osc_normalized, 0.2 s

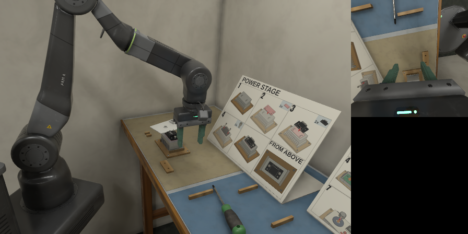R 278 -400 112, 9 6 -99, -59 81 0, 60. Camera -439 -569 518, 88 27 -40, 30 -95 1

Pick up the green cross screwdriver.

[-0.256, -0.207, -0.011, 0.030, -0.051, -0.049, -0.09]
